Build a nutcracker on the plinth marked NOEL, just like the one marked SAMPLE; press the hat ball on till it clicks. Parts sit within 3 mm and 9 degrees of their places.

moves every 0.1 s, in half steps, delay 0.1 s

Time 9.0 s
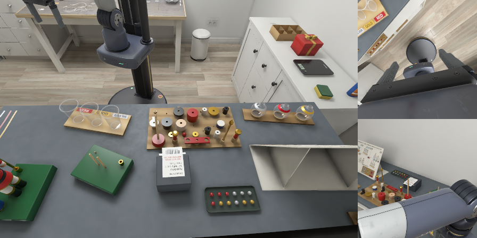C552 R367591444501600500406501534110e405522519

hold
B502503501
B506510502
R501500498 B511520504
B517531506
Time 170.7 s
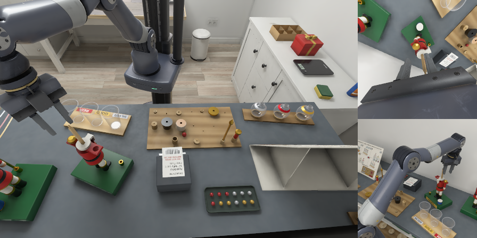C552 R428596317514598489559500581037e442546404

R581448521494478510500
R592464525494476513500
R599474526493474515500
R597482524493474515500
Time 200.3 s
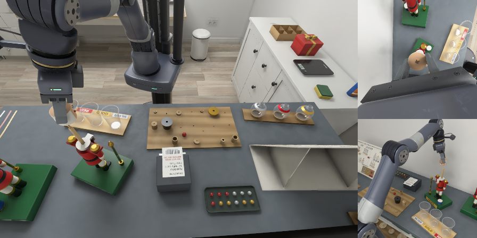C552 R437581314469594487459499591043e457544405

hold
R493508499
R488520495500498500500
R491524495
R497524500
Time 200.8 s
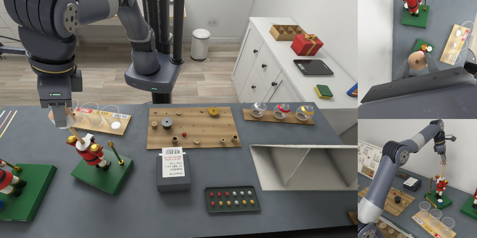C552 R435584313469594487458499591043e457544405

R499522504
R499520504
R499526502
R499534502
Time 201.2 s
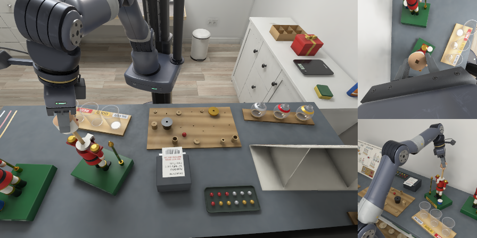C552 R435589313469594487458499591043e456543405

R500550503
R500562503
R500564503
R499556504
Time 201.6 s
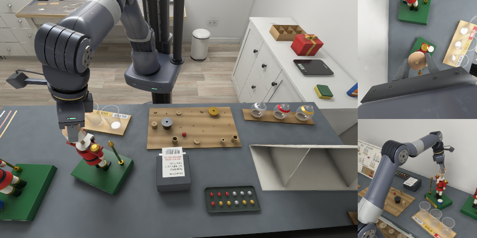C552 R435601313469594487458499591043e456543406

R499538504
R499522502
R499508502
hold
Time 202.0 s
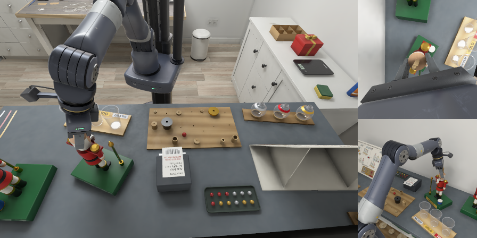C552 R435609313469594487458499591043e456543405

hold
R500500503500500500521
hold
hold
hold
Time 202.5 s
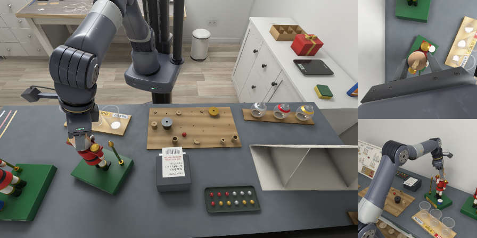C552 R435609313469594487458499591056e456543405

hold
hold
R497492503
R497480503
R508468509500496500500
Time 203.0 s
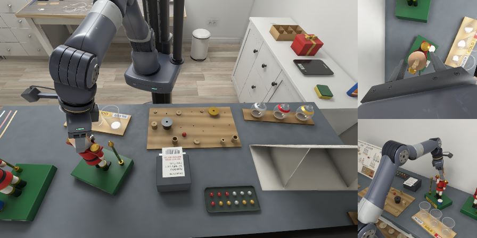C552 R435609313469594487458499591064e456543405

R526460519501492498500
R550470534503486497500
R571494549503478497500
R583516557505476497500
